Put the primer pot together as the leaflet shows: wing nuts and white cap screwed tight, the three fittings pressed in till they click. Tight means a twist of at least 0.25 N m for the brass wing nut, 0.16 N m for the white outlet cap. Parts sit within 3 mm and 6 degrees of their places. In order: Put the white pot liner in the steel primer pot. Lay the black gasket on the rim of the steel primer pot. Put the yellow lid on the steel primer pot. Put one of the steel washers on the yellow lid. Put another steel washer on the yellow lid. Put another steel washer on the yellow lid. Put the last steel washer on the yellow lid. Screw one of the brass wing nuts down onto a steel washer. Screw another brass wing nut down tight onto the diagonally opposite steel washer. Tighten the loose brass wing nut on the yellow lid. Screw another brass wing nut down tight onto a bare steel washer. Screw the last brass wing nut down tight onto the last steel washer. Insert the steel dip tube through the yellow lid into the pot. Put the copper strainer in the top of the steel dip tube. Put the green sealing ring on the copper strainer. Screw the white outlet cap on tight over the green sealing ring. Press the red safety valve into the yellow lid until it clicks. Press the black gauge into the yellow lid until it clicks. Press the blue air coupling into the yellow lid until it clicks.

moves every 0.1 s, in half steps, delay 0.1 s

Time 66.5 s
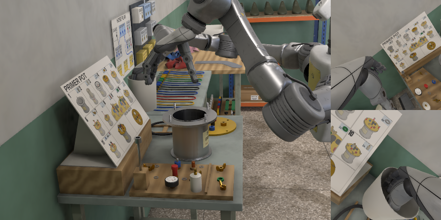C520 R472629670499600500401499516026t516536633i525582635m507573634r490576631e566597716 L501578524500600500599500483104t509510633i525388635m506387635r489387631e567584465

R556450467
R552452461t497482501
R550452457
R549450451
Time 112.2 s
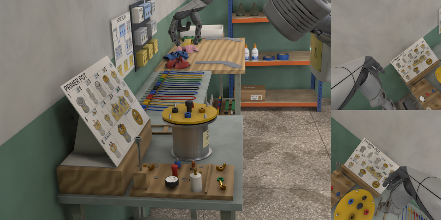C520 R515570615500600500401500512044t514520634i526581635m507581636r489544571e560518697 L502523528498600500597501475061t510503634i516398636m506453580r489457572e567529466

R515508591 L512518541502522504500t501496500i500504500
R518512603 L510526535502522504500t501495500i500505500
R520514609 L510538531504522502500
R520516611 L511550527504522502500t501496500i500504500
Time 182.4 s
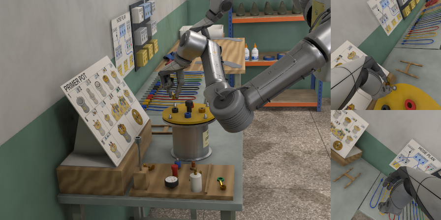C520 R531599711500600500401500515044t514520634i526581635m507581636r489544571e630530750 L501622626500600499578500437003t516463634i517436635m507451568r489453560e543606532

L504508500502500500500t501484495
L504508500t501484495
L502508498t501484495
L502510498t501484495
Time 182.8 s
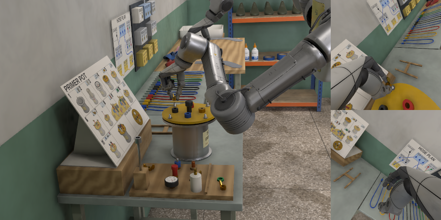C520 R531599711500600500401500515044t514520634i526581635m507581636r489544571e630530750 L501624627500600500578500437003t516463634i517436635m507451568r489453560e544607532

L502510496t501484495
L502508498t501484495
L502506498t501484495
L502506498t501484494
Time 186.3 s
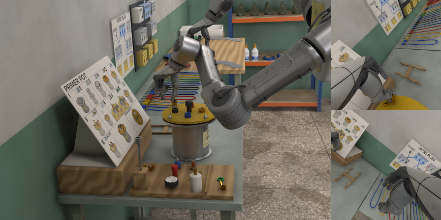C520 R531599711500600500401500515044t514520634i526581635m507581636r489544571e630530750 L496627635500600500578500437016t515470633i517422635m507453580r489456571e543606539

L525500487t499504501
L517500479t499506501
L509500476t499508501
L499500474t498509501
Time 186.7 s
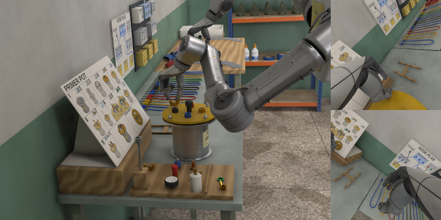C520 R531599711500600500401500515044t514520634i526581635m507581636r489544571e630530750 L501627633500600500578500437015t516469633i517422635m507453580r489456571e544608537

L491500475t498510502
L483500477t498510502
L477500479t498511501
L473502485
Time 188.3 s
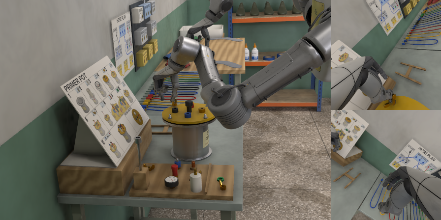C520 R531599711500600500401500515044t514520634i526581635m507581636r489544571e630530750 L496627635500600500578500437017t515470633i517422635m507453580r489456571e543606539

L527500489t499503501
L519500481t499506501
L511500477t499508501
L503500476t498509501
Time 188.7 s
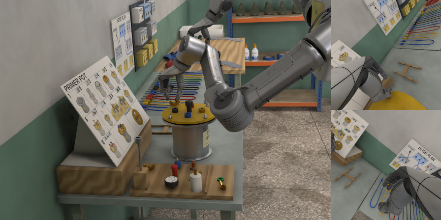C520 R531599711500600500401500515044t514520634i526581635m507581636r489544571e630530750 L501627633500600500578500437015t516468633i517422635m507453580r489456571e544608537

L495500476t498510501
Lt498510501
L499498490t498509501
Lt499507501
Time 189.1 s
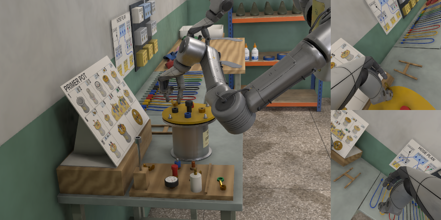C520 R531599711499600500401499515044t514520634i526581635m507581636r489544571e630530750 L500628630500600500578500437022t514476634i517422635m507453580r489456571e545609534

hold
hold
L491498489t500502500
L479498485t500501500
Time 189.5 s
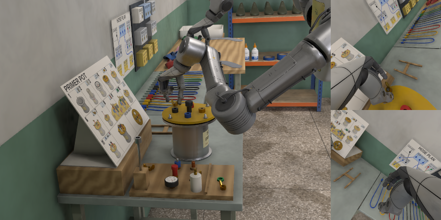C520 R531599711499600500401500515044t514520634i526581635m507581636r489544571e630530750 L500628629500600500578500437026t514480635i517422635m507453580r489456571e545609534

L473498487t500499500
L472498491
L474498499t501497500
L478498507t501495499
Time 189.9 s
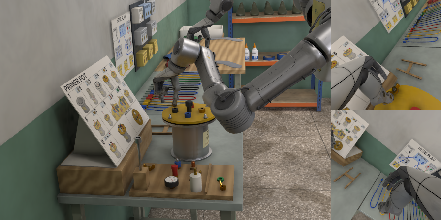C520 R531599711499600500401499515044t514520634i526581635m507581636r489544571e630530750 L495628628501600500578499438028t513482635i517422635m507453580r489456571e544607533

L483498513t501494499
L491498516t501493499
L501498518t501492499
L509498521t501492499
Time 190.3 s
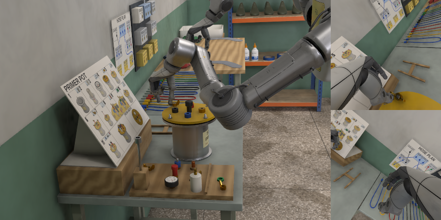C520 R531599711500600500401500515044t514520634i526581635m507581636r489544571e630530750 L491628631500600500578499437027t513481634i517422635m507453580r489456571e542606536

L517498519t502491499
L523496517
L529498512t501493500
L534498508t501495500
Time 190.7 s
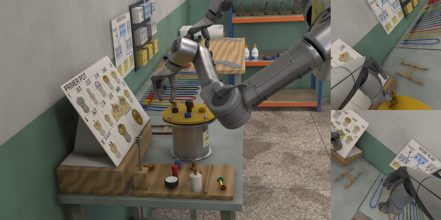C520 R531599711500600500401500515044t514520634i526581635m507581636r489544571e630530750 L494628634500600500578500437020t515474634i517422635m507453580r489456571e543606539

L532500500
L528500492t500503500
L521500483t499506501
L515500481t499508501
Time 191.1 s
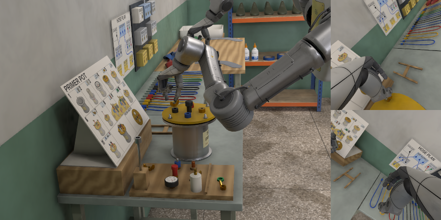C520 R531599711500600500401500515044t514520634i526581635m507581636r489544571e630530750 L500628634500600500578500437013t516467633i517422635m507453580r489456571e544608539

L509500484t498510502
Lt498511501
Lt498510501
Lt499508501
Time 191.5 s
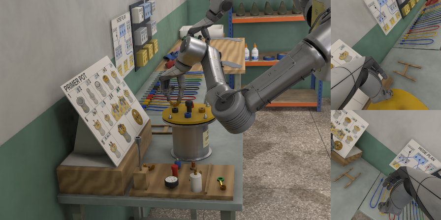C520 R531599711499600500401500515044t514520634i526581635m507581636r489544571e630530750 L501628632500600500578500437020t515474634i517422635m507453580r489456571e545609537

Lt499506501
Lt499505500
hold
hold
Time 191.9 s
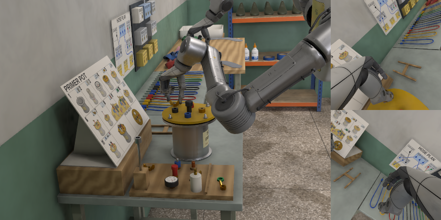C520 R531599711500600500401500515044t514520634i526581635m507581636r489544571e630530750 L501628632500600500578500437025t514479634i517422635m507453580r489456571e545609537

L502482496t500501500
L500466496t500499500i499502500
L500452496t501494500i500505500e480472503
L500444494i500505500
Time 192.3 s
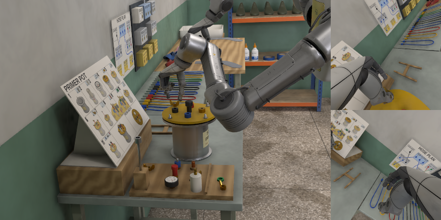C520 R531599711499600500401500515044t514520634i526581635m507581636r489544571e630530750 L501624632500600500578500438025t514480634i516423636m507453580r489456571e544608537

L499448486t501494500i500505500
L495454480500498500500t501495500
L493466474500496500500t500499500
L492476468500496500500t501494499i501507499m500500499r500500499
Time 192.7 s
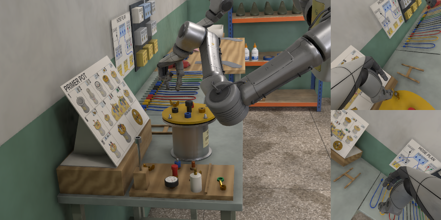C520 R531599711499600500401500515044t514520634i526581635m507581636r489544571e630530750 L500613629500600500579500438016t515472634i516428636m507453580r489456571e540602536

L490488461500496500500t500498500i499500500m500500501r501500500
L486496455500496500500i499499500
L483504447500494500500i499497500m500500501
L483514439500494500500
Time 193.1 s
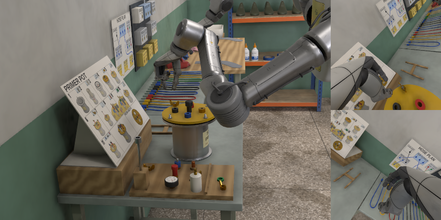C520 R531599711499600500401500515044t514520634i526581635m507581636r489544571e630530750 L497612621500600500581500441013t515470634i516429635m507453581r490456571e540601530

L480526427500492500500i500499500r499500500
L474536417500490500500
L471544412500492500500
L471548414500494500500
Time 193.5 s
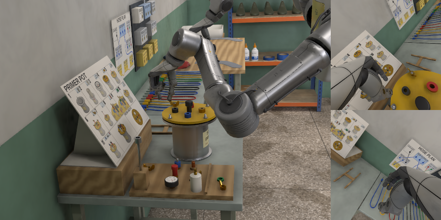C520 R531599711499600500401499515044t514520634i526581635m507581636r489544571e630530750 L492618605500600500584500446013t515470634i516429635m507453581r489456571e545604519

L474552422
L476554431
L477554439
L479556445500502500500
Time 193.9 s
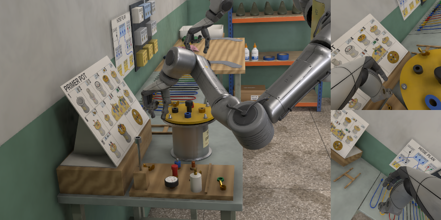C520 R531599711499600500401499515044t514520634i526581635m507581636r489544571e630530750 L486630589500600500585500447013t515470634i516429635m507453581r489456571e552608506

L484554453500504500500
L490548459500504500500
L500538462
L508534462500502502500
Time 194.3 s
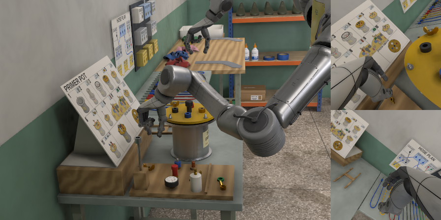C520 R531599711500600500401500515044t514520634i526581635m507581636r489544571e630530750 L483641580501600500584499445013t515470634i516429635m507453581r489456571e557610500

L516530461
L524526457
L535524454502498500500
L543522448e543502454
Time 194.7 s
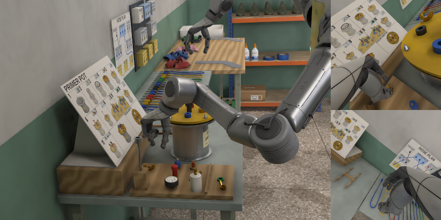C520 R531599711499600500401500515044t514520634i526581635m507581636r489544571e630530750 L486647571500600500583500445013t515470634i516429635m507453581r489456571e564613493

L553520445500496500500
L563518439500494498500
L574516434500492498500
L580512432500492500500
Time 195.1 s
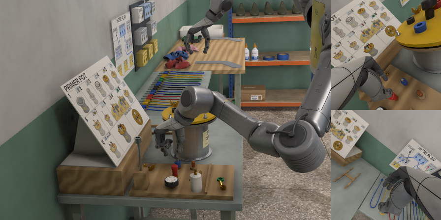C520 R531599711500600500401500515044t514520634i526581635m507581636r489544571e630530750 L498652559500600501585500448013t515470634i516429635m507453581r489456571e576613482

L586512431500492500500
L588510431498490498500
L588512433498490498500
L588516435500492498500
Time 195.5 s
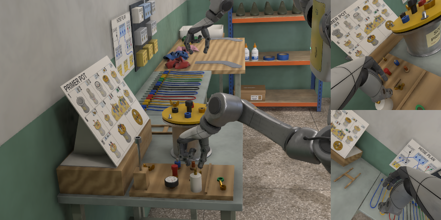C520 R531599711499600500401499515044t514520634i526581635m507581636r489544571e630530750 L517654545500600500589500454013t515470634i516429635m507453581r489456571e596612469

L577518440500494498500
L565520449500494500500
L544522464500494500500
L527522477
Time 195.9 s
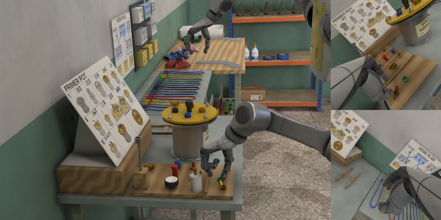C520 R531599711499600500401499515044t514520634i526581635m507581636r489544571e630530750 L532658533500600501591501458013t515470634i516429635m507453581r489456571e616607460

L513514491
hold
L502500500
hold
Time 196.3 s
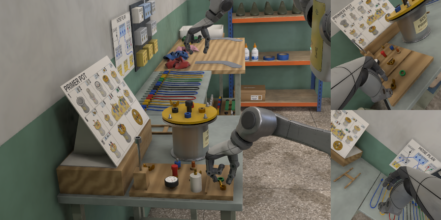C520 R531599711500600500401500515044t514520634i526581635m507581636r489544571e630530750 L534661531500600501591500459013t515470634i516429635m507453581r489456571e621607459

hold
L504504502498498500500
L506512506
L506520506498498500500
L506524504
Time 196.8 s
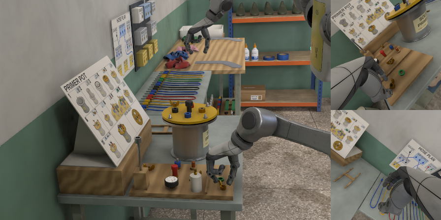C520 R531599711500600500401499515044t514520634i526581635m507581636r489544571e630530750 L534662532500600500592500460013t515470634i516429635m507453581r489456571e621609461

L504520502
L502514500
hold
hold
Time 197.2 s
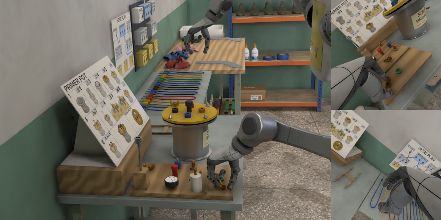C520 R531599711500600500401500515044t514520634i526581635m507581636r489544571e630530750 L535666532500600499592499460013t515470634i516429635m507453581r489456571e622612463

Lt500498500i500501500
Lt501495500i500505500
Lt501495500
Lt501495500i501505500
Lt501496500i501505500
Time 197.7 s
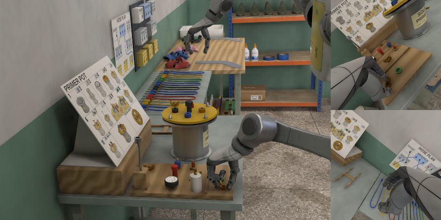C520 R531599711500600500401500515044t514520634i526581635m507581636r489544571e630530750 L535666533500600499592499460008t516466634i516432636m507453581r489456571e623612463

Lt501496500i501505500
Lt500500499i500502500
Lt501494498i501507498m500500499r500500499
Lt501487496i502513495m500500496r500500497
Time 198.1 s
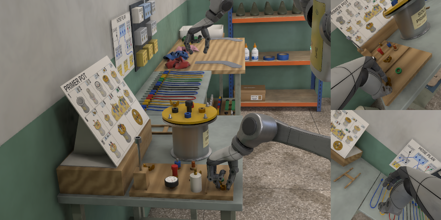C520 R531599711500600500401500515044t514520634i526581635m507581636r489544571e630530750 L535666532500600499592500460004t516464635i517434636m507453581r489456571e623612463

Lt502483494i503517493
Lt501483495m500500496r500500497
Lt501488497i501510497m500500497r500500497
Lt500493498i500506498m500500497r500500497
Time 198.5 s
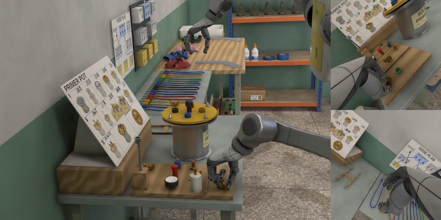C520 R531599711500600500401500515044t514520634i526581635m507581636r489544571e630530750 L535667532500600499592499460002t516463634i518437635m507453577r489456568e623612463

Lt500493498m500500497r500499497
Lt501493498m500500497r500499497
Lt501492498m500500497r500499497
hold
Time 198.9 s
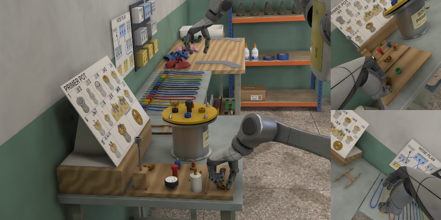C520 R531599711500600500401500515044t514520634i526581635m507581636r489544571e630530750 L535667532500600499592499460003t516463634i517436635m507453573r489455564e623612463

Lt501492498m500500497r500499498
hold
hold
hold
L500484500
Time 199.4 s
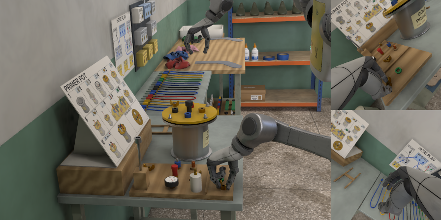C520 R531599711500600500401500515044t514520634i526581635m507581636r489544571e630530750 L535667532500600499592499460003t516463634i517436635m507453569r489454561e623612463

L498470502
L492464508
L481468515
L467472524
